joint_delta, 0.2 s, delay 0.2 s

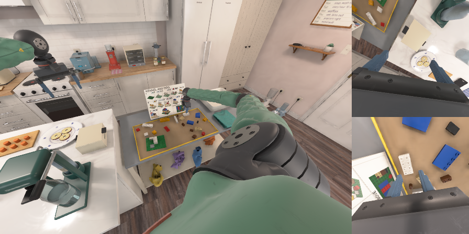R joints 33 68 -47 73 75 -72 -66, 702 -774 82, 0 1 -100, -91 41 0, 43. L joints 97 18 -89 76 -84 94 -122, 899 -36 533, 0 0 -100, 0 100 0, 110. Torso joints 867. Camera 125 -66 850, 52 -51 -69, -70 -71 0

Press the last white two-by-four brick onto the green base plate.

R500490501469497510475500 L500501500501500500500500
